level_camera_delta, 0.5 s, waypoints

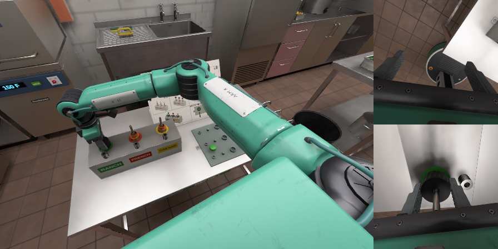R -342 508 350, 0 100 0, 46 0 -89, 48. L -527 372 94, 0 100 0, 74 0 67, 110. Base. Head -27 48. Camera 648, 0 75 66, 100 0 0

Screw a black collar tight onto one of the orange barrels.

R501501500500621500491 L500500500 B500500500 E501500
